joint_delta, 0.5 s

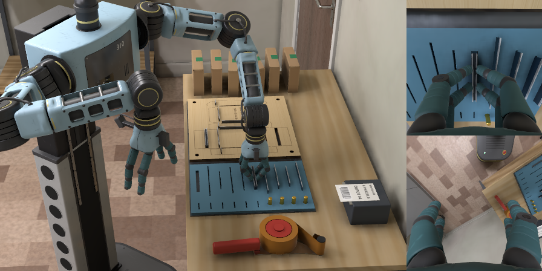R joints 118 60 -102 109 -73 98 138, 437 -255 1168, 0 0 -100, 0 100 0, 112, tips 19 -66 131, 19 66 131, -19 66 131, -19 -66 131. L joints 76 48 -112 93 -103 59 85, 453 240 830, 0 0 -100, 83 56 0, 2, tips 19 10 130, 19 -9 131, -19 -9 131, -19 10 130. Torso joints 782. Base. Camera 1151 -1137 2056, -44 69 -57, 85 53 -2

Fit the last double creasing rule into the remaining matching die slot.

R500500500501500500501500 L542587511561518537458498t500478488i500533478m500532478r500468480 B500500500
